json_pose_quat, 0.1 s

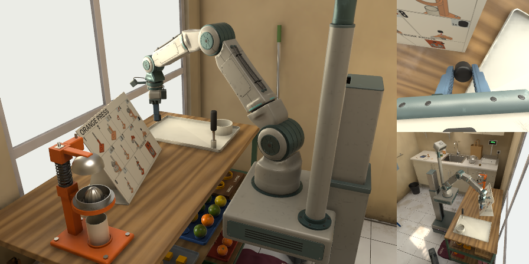R 617 -201 167, 1 0 -100, 46 -89 0, 31. Base. Camera -108 1010 702, 37 -84 -40, -92 -40 -1
{"arm": {"position": [0.617, -0.201, 0.167], "rotation": [0.000, 0.972, 0.234, 0.003], "gripper": 0.031}, "base": [0.000, 0.000, 0.000]}

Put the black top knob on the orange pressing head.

{"arm": {"position": [0.613, -0.152, 0.191], "rotation": [-0.004, 0.971, 0.238, 0.002], "gripper": 0.025}}
